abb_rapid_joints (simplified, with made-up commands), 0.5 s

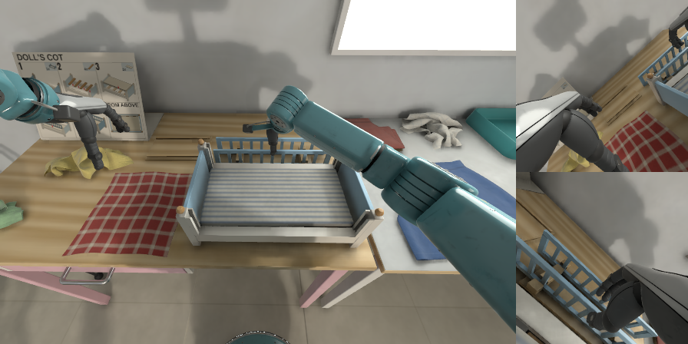R joints 76 10 -64 72 30 -79 54, 652 -46 873, 0 0 -100, 100 -1 0, 32, tips 15 23 124, 21 70 125, 4 70 125. L joints 101 73 -80 120 68 -74 51, 511 320 1004, 1 0 -100, -100 -1 -1, 96, tips 15 12 123, 21 -106 124, 4 -107 126. Torso joints 246. Base. Head 0 49. Camera 172 0 1298, 66 0 -75, 0 -100 0
T_ROB_R: MoveAbsJ [75.6,10.1,-63.9,72.1,30.3,-78.7,53.9], v10, fine, tool0;
T_ROB_R: g_MoveTo 32.1;
T_ROB_R: Set_thumb [15.3,23.0,124.3];
T_ROB_R: Set_index [21.0,70.1,125.2];
T_ROB_R: Set_middle [4.2,70.2,125.0];
T_ROB_L: MoveAbsJ [101.2,72.7,-80.0,120.4,67.5,-74.2,50.6], v10, fine, tool0;
T_ROB_L: g_MoveTo 96.0;
T_ROB_L: Set_thumb [15.1,12.2,123.0];
T_ROB_L: Set_index [21.3,-106.0,124.1];
T_ROB_L: Set_middle [4.4,-106.6,125.7];
Set_torso [246.0];
Set_base [0.0,0.0,0.0];
Set_head [0.0,48.6];

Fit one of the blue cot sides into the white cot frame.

T_ROB_R: MoveAbsJ [75.0,10.6,-65.9,71.9,30.3,-76.8,55.3], v40, fine, tool0;
T_ROB_R: g_MoveTo 32.5;
T_ROB_R: Set_thumb [15.5,22.8,124.3];
T_ROB_R: Set_index [21.0,69.8,125.0];
T_ROB_R: Set_middle [4.2,70.1,125.0];
T_ROB_L: MoveAbsJ [101.4,72.7,-80.0,120.4,67.6,-74.4,50.6], v10, fine, tool0;
T_ROB_L: Set_thumb [15.0,12.5,123.6];
T_ROB_L: Set_index [21.4,-105.8,124.2];
T_ROB_L: Set_middle [4.4,-106.4,125.7];
